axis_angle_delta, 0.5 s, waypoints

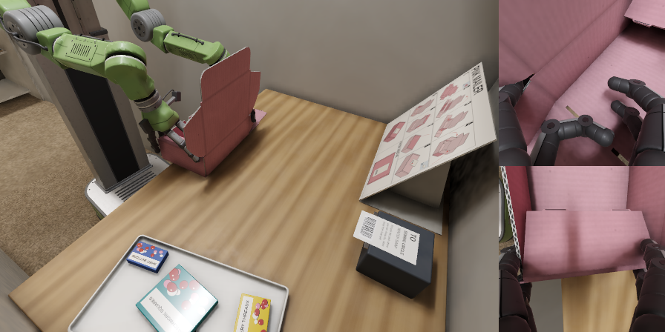R 592 -54 857, 16 23 -96, 96 18 21, 126, tips 19 -73 146, 18 79 145, -18 77 145, -18 -74 147. L 606 160 838, 68 -40 -61, -61 -77 -18, 86, tips 18 37 140, 18 -65 146, -18 22 98, -18 48 145. Base. Camera 1096 -363 1318, -46 57 -68, 76 64 3

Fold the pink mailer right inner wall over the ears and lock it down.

right position: -0.5 0.1 -2.2; rotation: -0.80 0.59 -0.09 18.6; gripper: 11.2; thumb: -0.1 0.8 0.3; index: 0.0 -1.4 0.5; middle: 0.0 -0.6 0.2; ring: 0.0 -0.1 0.0
left position: -0.6 0.0 -1.8; rotation: 0.87 0.33 -0.37 2.0; gripper: 8.3; thumb: 0.0 0.0 0.0; index: 0.0 0.4 0.1; middle: 0.0 0.0 0.0; ring: 0.0 1.4 -0.1
base: 0.0 0.0 0.0
